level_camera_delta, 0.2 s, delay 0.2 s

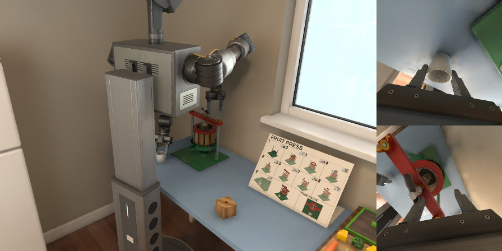R 165 605 1640, 0 100 1, 90 -1 44, 72. L -159 865 1551, -13 91 -40, 95 0 -30, 55. Base. Camera 1667, 0 40 92, 100 -1 0

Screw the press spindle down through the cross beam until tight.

R471502495499492501501 L500500500500500500496 B500500500
